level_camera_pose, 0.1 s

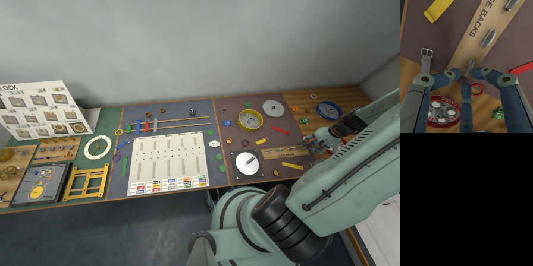R 571 646 259, 0 100 0, -10 0 99, 21, tips 0 -19 147, 16 9 146, -16 9 146. Base. Head -6 63. Camera 1510, 0 89 46, 100 0 0
R643662315500600500490500599021t500500500i500500500m500500500 B500500500 E500500

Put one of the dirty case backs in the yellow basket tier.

R642664316500600500490500599022m499500500
